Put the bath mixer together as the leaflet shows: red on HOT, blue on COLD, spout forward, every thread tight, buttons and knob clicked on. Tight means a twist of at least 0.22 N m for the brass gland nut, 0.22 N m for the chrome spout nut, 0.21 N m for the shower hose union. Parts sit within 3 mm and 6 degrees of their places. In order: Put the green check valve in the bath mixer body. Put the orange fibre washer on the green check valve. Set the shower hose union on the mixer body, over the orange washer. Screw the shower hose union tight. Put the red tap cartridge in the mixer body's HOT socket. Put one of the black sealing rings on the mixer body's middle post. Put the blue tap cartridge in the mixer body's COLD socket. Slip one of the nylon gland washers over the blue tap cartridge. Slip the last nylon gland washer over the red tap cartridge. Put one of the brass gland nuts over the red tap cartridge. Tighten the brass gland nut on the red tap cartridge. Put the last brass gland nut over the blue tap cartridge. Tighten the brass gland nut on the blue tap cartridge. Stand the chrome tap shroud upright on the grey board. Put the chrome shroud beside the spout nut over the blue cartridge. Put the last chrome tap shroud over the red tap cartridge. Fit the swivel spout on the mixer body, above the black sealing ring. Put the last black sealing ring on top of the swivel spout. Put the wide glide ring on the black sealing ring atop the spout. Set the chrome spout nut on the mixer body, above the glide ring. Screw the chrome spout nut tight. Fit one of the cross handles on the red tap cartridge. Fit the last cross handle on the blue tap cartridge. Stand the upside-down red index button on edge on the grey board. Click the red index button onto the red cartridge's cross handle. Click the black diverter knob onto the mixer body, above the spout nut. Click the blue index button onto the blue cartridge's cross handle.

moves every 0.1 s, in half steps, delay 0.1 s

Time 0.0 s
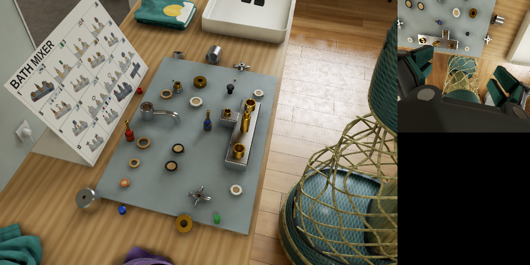C551 R539605444500600500539500592112e620497518

hold
B500500503
B500500512
B500500525
R498500497 B500500537
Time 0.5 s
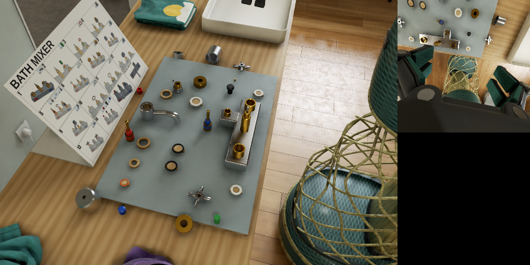C551 R539605441500600500537500593112e618497517

B500500548
R501500497 B500500557
R501500497 B500500565
R501500497 B500500571
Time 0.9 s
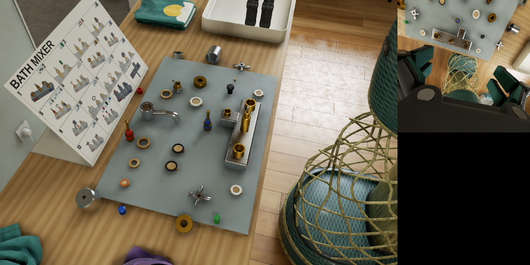C551 R537605420500600500522500598112e606497508

B500500575
R501500497 B500500576
B500500576
B500500573
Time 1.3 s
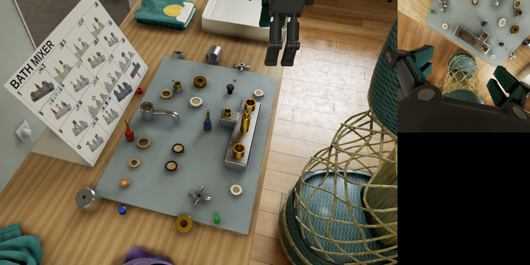C551 R541605389500600500499500600112e588497491

B500500569
B500500563
B500500554
B500500544
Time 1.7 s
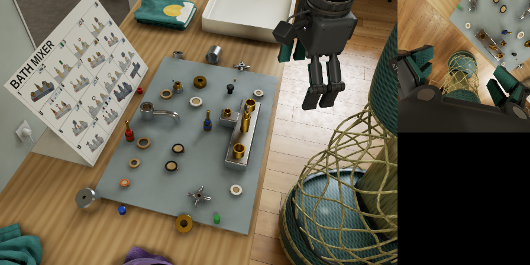C551 R550605364500600500479500598112e575497472

R499500503 B500500532
B500500521
hold
R499498503
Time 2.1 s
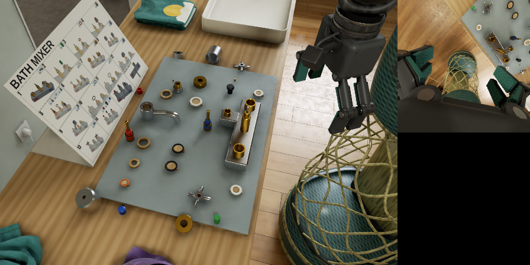C551 R556605354500600500471500596112e571497462

hold
hold
hold
hold
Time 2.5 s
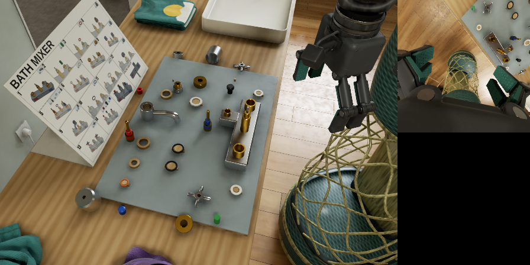C551 R555604354500600500471500596112e571497462

hold
hold
Re498492497
Re496484493
R500502500e495482492
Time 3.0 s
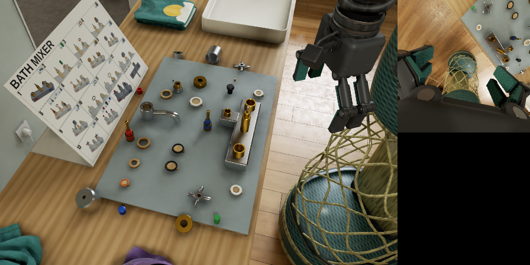C551 R555604354500600500471500596112e570496462

Re494480490
Re493476488
Re491474486
Re490472485
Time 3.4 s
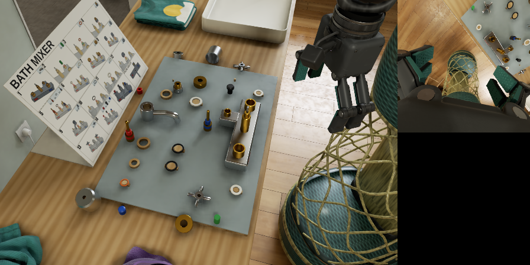C551 R555605354500600500471500596112e569491460

R502502499e491470482
Re491468482
Re491468482
Re491468482
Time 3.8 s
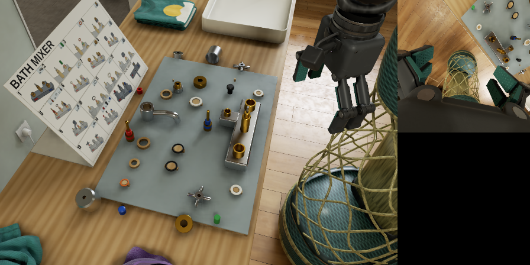C551 R555605354500600500471500596112e567485456

Re491468482
Re492468479
Re492468479
Re492470479
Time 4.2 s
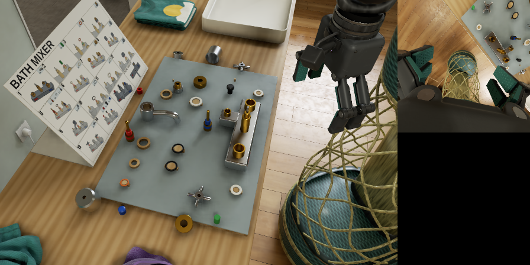C551 R555605354500600500471500596112e565478452

Re492470479
Re492470479
R500498500e492472479
R500498500e494476483
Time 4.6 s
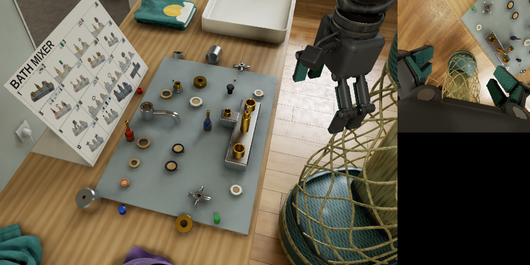C551 R555605354500600500471500596112e563472447

Re496482486
Re495486489
hold
R500498500e498492494
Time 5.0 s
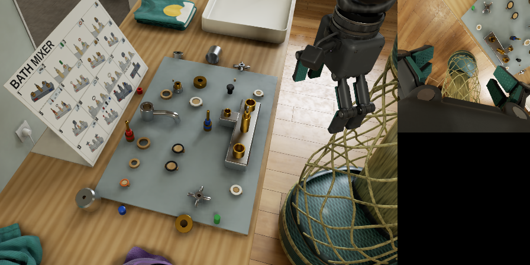C551 R555605354500600500471500596112e562467444

hold
hold
hold
hold
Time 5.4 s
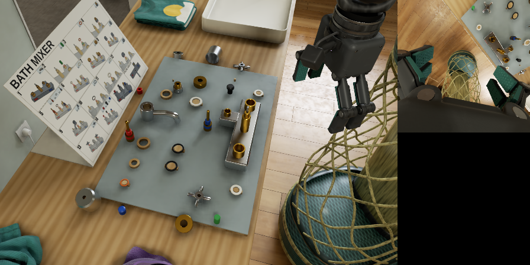C551 R555605354500600500471500596112e561466443

R493516497500502500460
R483536492500506500460
R471558488500508500460
R463574486500512500460e473538451
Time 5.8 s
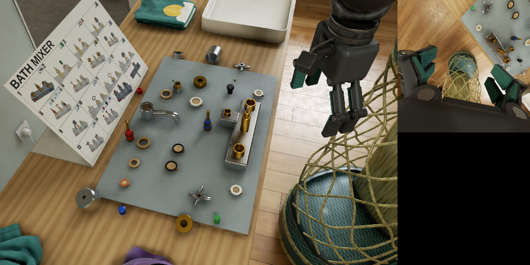C551 R554608354500600500473500596094e560468440

R458584486500520500460e471544443
R455588486498526501500e477546437
R457588485499528503500e481548436
R459588483499528503500
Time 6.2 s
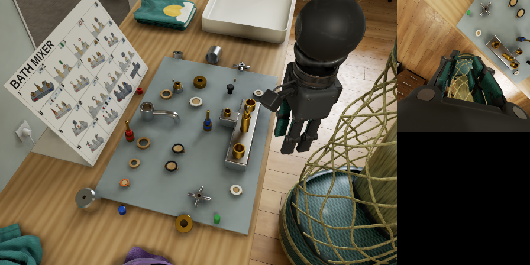C551 R544626351501600500487500599031e554478428

R456588483498526501500
R453586485498524501500
R451586486499520503500e475564452
R452586483501516502500
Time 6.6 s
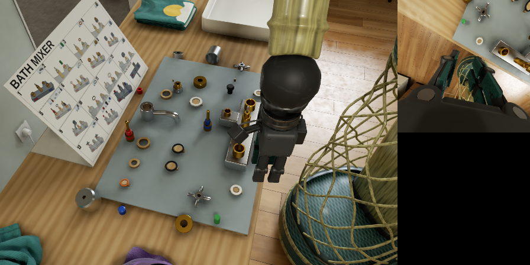C551 R535646347501600500506500600031e549490415

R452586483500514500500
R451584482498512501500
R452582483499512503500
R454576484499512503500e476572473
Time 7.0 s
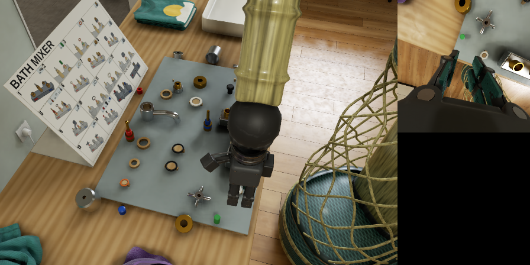C551 R524665343501600501517499598031e542507407

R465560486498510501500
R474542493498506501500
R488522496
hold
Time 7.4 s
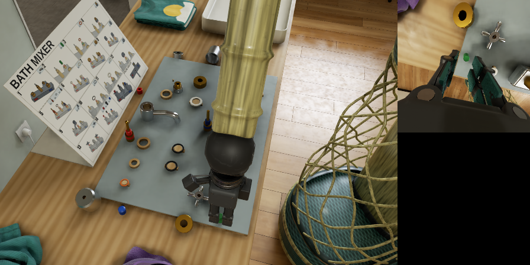C551 R516678340501600501524499597031e537521403

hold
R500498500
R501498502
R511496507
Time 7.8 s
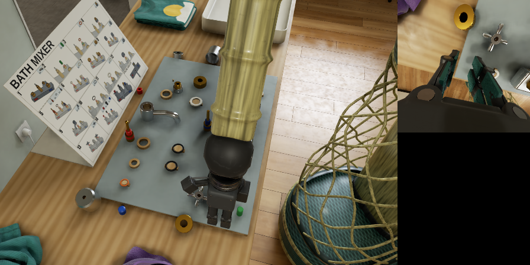C551 R516679340500600500524500597031e537521403

R527492513
R542490521
R549490526
R544500522
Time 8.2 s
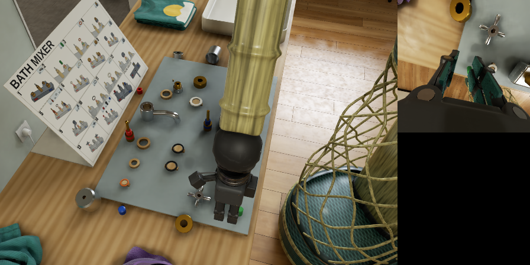C551 R521678343500600500524500597031e540517402

R531508516e512492490
R517508508e502500499
hold
hold
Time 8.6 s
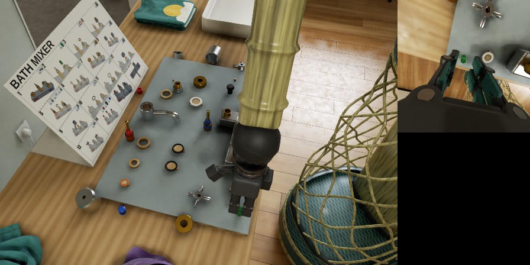C551 R528679347500600500524500597031e543514399

hold
hold
hold
hold
R502500499
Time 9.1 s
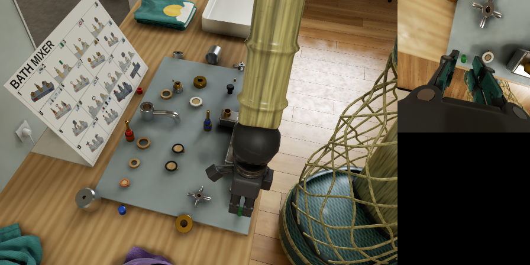C551 R528678347500600500524500597031e543514400

hold
hold
hold
R500516500
R500532500
